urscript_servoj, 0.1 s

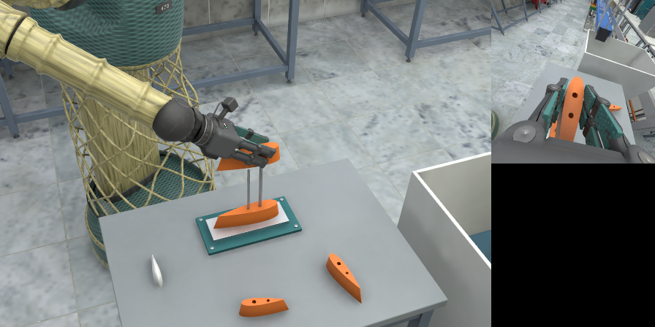R joints 134 52 27 105 -2 -25 97, 794 -259 247, 39 71 -59, 88 -47 1, 30. Torso joints 705. Camera 1422 -1007 1104, -49 55 -68, 74 67 0
servoj([2.3407, 0.9150, 0.4664, 1.8387, -0.0404, -0.4303, 1.6843])
rq_move(188)
set_torso([0.705])

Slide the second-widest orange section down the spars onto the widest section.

servoj([2.3272, 0.9272, 0.4784, 1.8420, -0.0356, -0.4276, 1.6748])
rq_move(255)
